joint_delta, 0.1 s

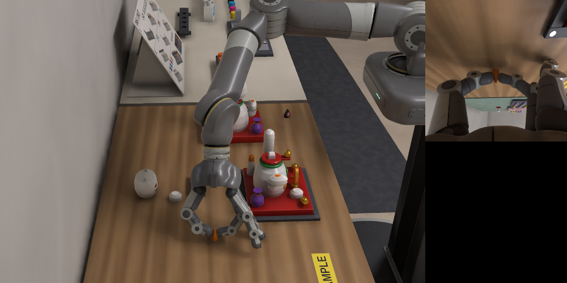R joints 17 86 76 90 -94 59 -119, 604 403 25, 3 45 -89, -99 12 2, 7, tips 0 -17 159, 30 104 173, 0 14 161, -30 95 176. Torso joints 765. Base. Camera 647 1365 904, -3 -84 -54, -100 4 0

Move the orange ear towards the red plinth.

R498505497495501498497493t500511494i500504497m500484491r500500500 B500500500
